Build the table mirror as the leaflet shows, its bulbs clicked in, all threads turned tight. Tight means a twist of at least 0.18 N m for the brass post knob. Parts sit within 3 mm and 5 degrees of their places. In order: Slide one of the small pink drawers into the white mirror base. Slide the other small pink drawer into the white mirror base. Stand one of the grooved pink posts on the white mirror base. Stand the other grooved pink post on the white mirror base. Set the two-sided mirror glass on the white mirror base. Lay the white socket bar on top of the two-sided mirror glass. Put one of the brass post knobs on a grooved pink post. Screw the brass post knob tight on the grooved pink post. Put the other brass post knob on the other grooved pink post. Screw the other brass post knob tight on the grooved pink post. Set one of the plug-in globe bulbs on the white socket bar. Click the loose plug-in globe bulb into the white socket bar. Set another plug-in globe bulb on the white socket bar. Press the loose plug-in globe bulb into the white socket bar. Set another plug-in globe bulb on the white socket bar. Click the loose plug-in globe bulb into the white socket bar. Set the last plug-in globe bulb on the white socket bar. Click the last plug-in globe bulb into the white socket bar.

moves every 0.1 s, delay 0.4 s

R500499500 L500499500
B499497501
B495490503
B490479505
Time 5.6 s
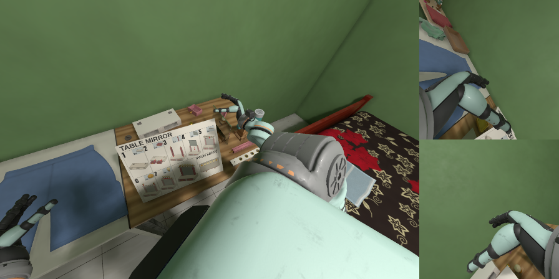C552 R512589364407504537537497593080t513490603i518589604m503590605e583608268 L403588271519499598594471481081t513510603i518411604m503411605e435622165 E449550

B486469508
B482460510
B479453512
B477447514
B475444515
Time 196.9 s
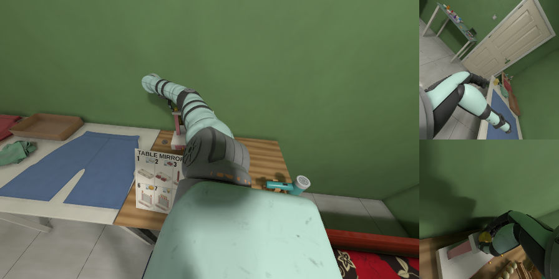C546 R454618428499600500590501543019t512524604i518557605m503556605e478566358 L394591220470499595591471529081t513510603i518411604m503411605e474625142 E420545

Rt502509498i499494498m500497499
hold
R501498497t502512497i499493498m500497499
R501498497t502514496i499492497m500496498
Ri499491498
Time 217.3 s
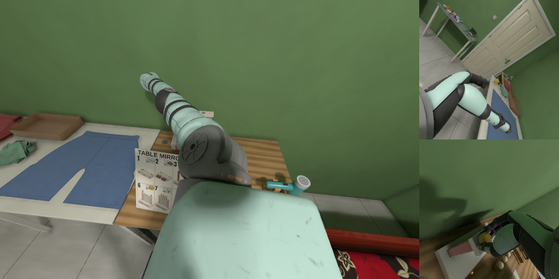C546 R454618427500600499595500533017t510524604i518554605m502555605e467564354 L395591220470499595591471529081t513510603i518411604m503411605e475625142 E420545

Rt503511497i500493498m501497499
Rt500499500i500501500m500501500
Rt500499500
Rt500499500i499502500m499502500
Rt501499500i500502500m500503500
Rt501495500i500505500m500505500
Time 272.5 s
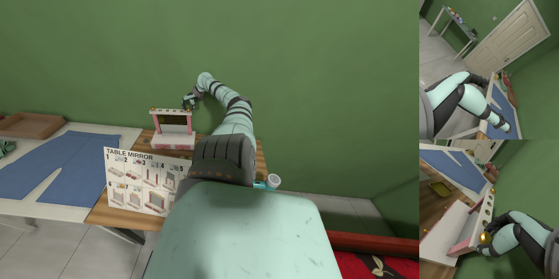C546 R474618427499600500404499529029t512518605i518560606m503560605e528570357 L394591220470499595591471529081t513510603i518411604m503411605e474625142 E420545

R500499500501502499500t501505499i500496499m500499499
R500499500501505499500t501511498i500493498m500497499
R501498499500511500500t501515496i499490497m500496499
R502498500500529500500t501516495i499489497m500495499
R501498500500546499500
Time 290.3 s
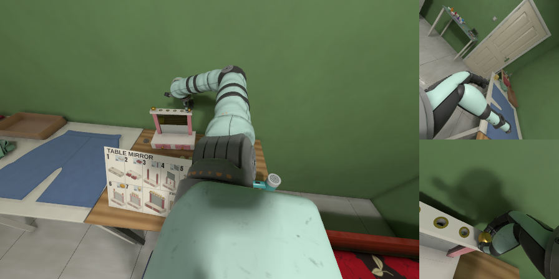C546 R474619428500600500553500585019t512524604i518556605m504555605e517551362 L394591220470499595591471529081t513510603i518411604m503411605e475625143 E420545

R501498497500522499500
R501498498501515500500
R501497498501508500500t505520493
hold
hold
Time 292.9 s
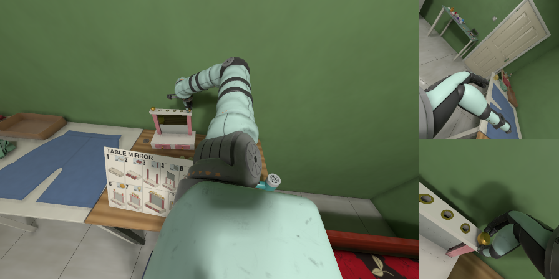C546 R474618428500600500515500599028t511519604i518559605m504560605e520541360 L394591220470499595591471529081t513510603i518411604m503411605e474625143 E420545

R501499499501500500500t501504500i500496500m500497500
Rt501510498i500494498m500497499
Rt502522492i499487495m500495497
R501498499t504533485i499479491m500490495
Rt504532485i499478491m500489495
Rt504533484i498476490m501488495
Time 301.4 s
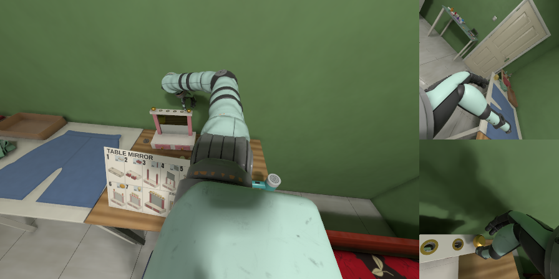C546 R474614427501600500570499572037t512515605i518564605m503565606e513551362 L394591220470499595591471529081t513510603i518411604m503411605e474625142 E420545

hold
R501500499
R500502499
R500503499
R501503499
R501503499
R501503499
R500503499
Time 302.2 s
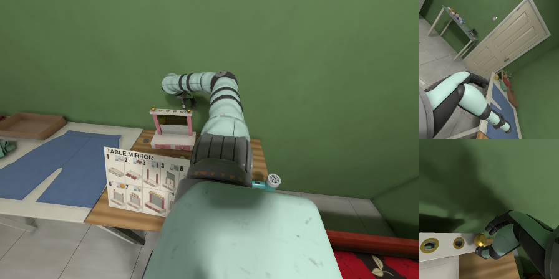C546 R474616427501600500570500572037t512515605i518564605m503565606e513552362 L394591220470499595591471529081t513510603i518411604m503411605e474625142 E420545

R500503498
hold
R501499499
hold
hold
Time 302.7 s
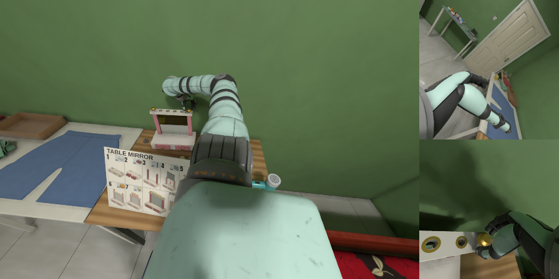C546 R474618426501600500570500572037t512515605i518564605m503565606e513554362 L394591220470499595591471529081t513510603i518411604m503411605e474625142 E420545

Rt501503500i500497500m500496500
R501498499500498500500t501505499m500497499
R501498499500495500500t502518496i500489498m501493498
R501498499500493500500t500502500i500498500m500498500
R501497499500492500500t501512497i500492498m500495499
R501497499500492500500t499495502i500502501m500501501
Rt499495501
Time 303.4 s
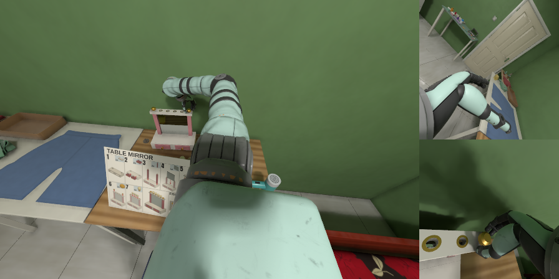C546 R474619427501600500568500573030t513518604i517562605m503562605e513553362 L394591220470499595591471529081t513510603i518411604m503411605e474625142 E420545

Rt499493501i500503501
Rt499497500i500501500
Rt499500500
Rt500501500
hold
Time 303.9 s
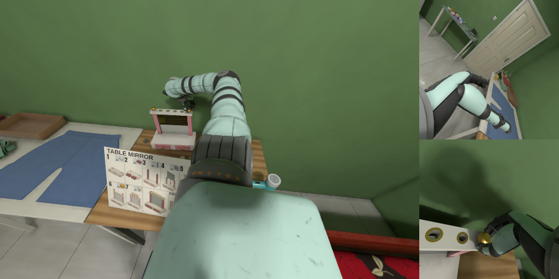C546 R474618427501600500559499581028t513519605i518560606m503559605e515551362 L394591220470499595591471529081t513510603i518411604m503411605e474625143 E420545

hold
R500499499t500501500
hold
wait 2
R501497498500499501500t500506500i500494500m500494500
Ri500489500
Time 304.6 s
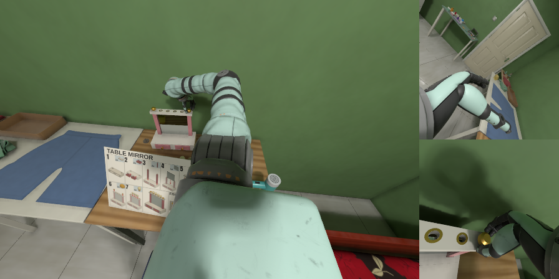C546 R474619427501600500559500580029t512518605i518560606m504560605e515551362 L394591220470499595591471529081t513510603i518411604m503411605e474625142 E420545

Ri500494500m500494500
R500498498t500500499i500500499
Rt501517495i499489496m500495498
Rt503531487i499479492m500491495
Rt504533486i499478491m500489495
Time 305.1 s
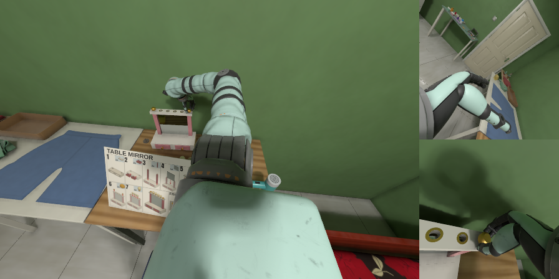C546 R474618427500600500559500581021t513521605i518555606m503555606e515550362 L394591220470499595591471529081t513510603i518411604m503411605e474625142 E420545

Rt503529488i499481493m501491496
hold
hold
Ri499480492
R501498499
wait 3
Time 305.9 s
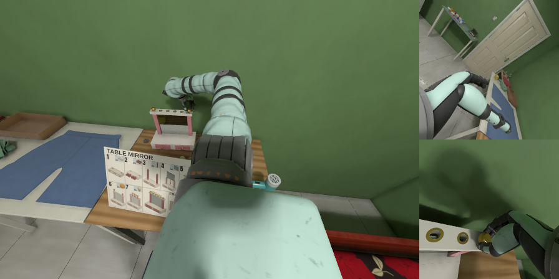C546 R474619426500600500559500581018t513523604i516555605m503554605e515550362 L394591220470499595591471529081t513510603i518411604m503411605e474625142 E420545

hold
R502498499
hold
Rt503530487i500479492m500490496
Rt504533484i500477490m500489495
Rt504537481i501474488m501488494
Rt505538480i499473487m501487494
R501497498500501500500i495475488
R501497498500505500500
R502498499501510500500
R502497499501512500500
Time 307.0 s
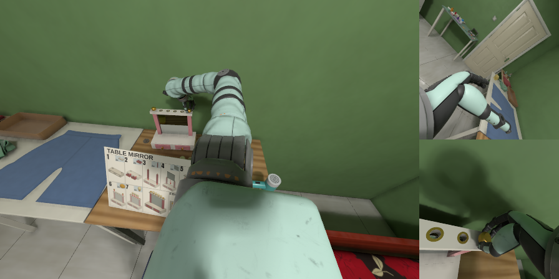C546 R474619427500600500559500581017t513524604i522553605m503554605e516550362 L394591220470499595591471529081t513510603i518411604m503411605e474625142 E420545

R502497498500513500500
R502498498500513500500
R502497498500513500500
R503497498500509500500
Rt512537481i498477489m502485494
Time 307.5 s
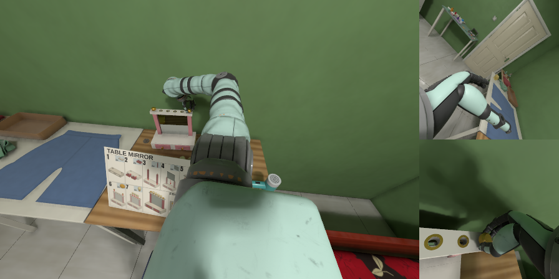C546 R474619426500600501570500572017t510524604i518553605m502554605e513554362 L394591220470499595591471529081t513510603i518411604m503411605e475625142 E420545

hold
hold
Rt513537480m500485493
R501498499
Rt514537480
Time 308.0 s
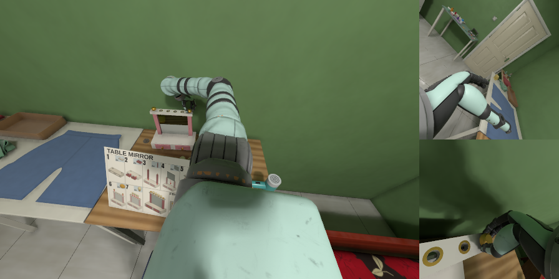C546 R475619426500600501580500560017t507524604i519552605m504555605e510557362 L394591220470499595591471529081t513510603i518411604m503411605e475625142 E420545

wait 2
Rt512531486i498482492m501488495
Rt505513497i499493498m500495499
Rt500499500i500501500m500501500
hold
Rt500499500i499502500m500502500
Rt501499500i499502500m500503500
Rt501496500i500505500m500505500
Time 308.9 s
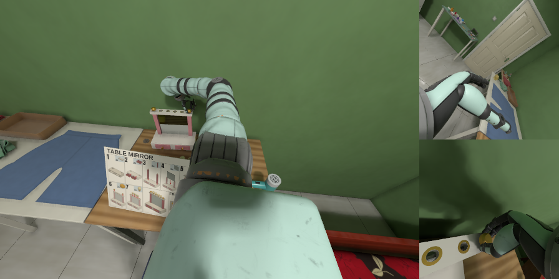C546 R474619426500600501579500561018t508522604i520552605m503555605e510557362 L394591220470499595591471529081t513510603i518411604m503411605e475625142 E420545

Rt504496500i499507500
Rt504497500i499506500
Rt504500500i499502500m501501500
hold
hold
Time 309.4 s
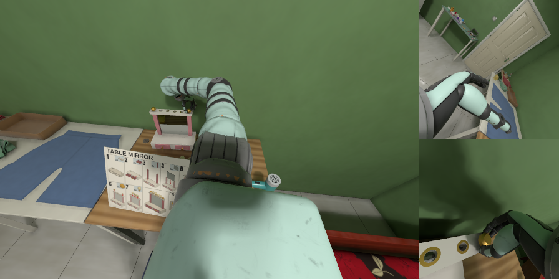C546 R474619426500600500580500560027t508518604i519557605m503559605e509557362 L394591220470499595591471529081t513510603i518411604m503411605e474625142 E420545

R501486499t501495500i500505500m500505500
R502476497t501493500i500507500m500507500
R506484487497498497500
R510498477494497494500t500497500
R514515472493496493500
